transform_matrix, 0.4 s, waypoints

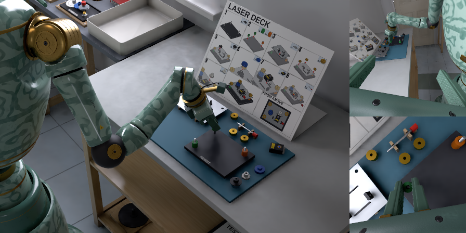R 287 -611 59, 25 -42 -88, -86 -51 0, 16. L 391 43 256, -40 -89 -22, -80 45 -39, 110. Base. Camera -965 -902 1195, 72 24 -65, 32 -95 0
right matrix: 0.443 -0.862 0.245 0.287 -0.755 -0.507 -0.417 -0.611 0.483 -0.001 -0.875 0.059; gripper: 0.016
left matrix: -0.446 -0.803 -0.396 0.391 -0.019 0.451 -0.892 0.043 0.895 -0.390 -0.216 0.256; gripper: 0.110
base: 0.000 0.000 0.000

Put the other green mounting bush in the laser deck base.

right matrix: 0.445 -0.862 0.242 0.287 -0.758 -0.506 -0.412 -0.614 0.478 -0.001 -0.878 0.056; gripper: 0.000
left matrix: -0.446 -0.803 -0.396 0.392 -0.019 0.451 -0.892 0.042 0.895 -0.390 -0.217 0.256
